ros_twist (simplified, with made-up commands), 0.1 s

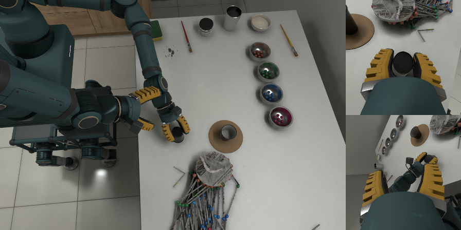R 497 -246 276, 77 21 -60, -29 -73 -62, 69. L 575 -255 47, 35 -75 -56, -91 -42 0, 40. Camera 527 -518 896, 4 37 -93, 100 -9 1

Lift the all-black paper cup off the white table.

right_twist: {linear: {x: 0.000, y: 0.000, z: 0.000}, angular: {x: 0.00, y: 0.00, z: 0.00}}
right_gripper: {position: 0.068}
left_twist: {linear: {x: -0.001, y: 0.000, z: 0.051}, angular: {x: 0.00, y: 0.00, z: 0.00}}
left_gripper: {position: 0.037}
